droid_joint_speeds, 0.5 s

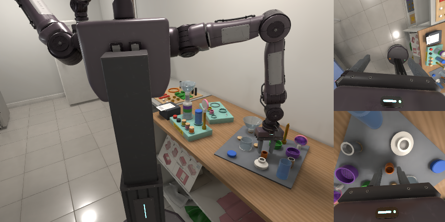R joints 59 115 -141 94 -10 9 -101, -13 -590 46, 0 0 -100, 17 98 0, 42. L joints -30 146 44 94 -84 46 133, 483 251 507, 0 0 -100, 0 -100 0, 110. Torso joints 897. Base. Camera -729 -56 662, 89 -9 -44, -12 -99 -5

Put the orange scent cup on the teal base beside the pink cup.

[0.08, -0.08, -0.14, -0.06, 0.08, 0.00, 0.05, 0.62, 0.00, 0.00, 0.00, 0.00, 0.00, 0.00, 0.00, 0.00, 0.000, 0.000, 0.000, 0.000]
